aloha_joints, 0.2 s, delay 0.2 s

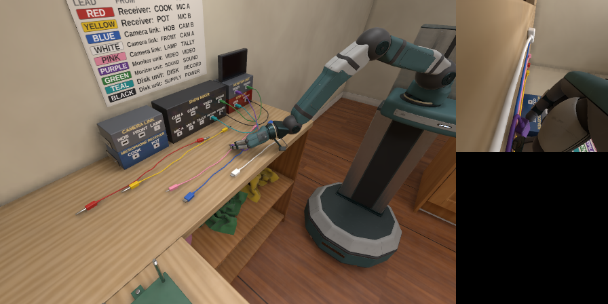R joints 38 64 83 -43 -56, 653 -481 19, 24 -82 -52, 95 11 28, 14, tips 15 27 124, 15 68 125, 6 43 74. Torso joints 650. Base. Camera 1198 -30 540, -58 -53 -62, -67 74 0
[0.655, 1.124, 1.447, -0.751, -0.983, 0.14, 0.015, 0.027, 0.124, 0.015, 0.068, 0.125, 0.006, 0.043, 0.074, 0.650, 0.000, 0.000, 0.000]

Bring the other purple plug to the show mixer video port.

[0.656, 1.129, 1.445, -0.764, -0.985, 0.05, 0.015, 0.033, 0.124, 0.015, 0.060, 0.125, 0.006, 0.044, 0.074, 0.650, 0.000, 0.000, 0.000]
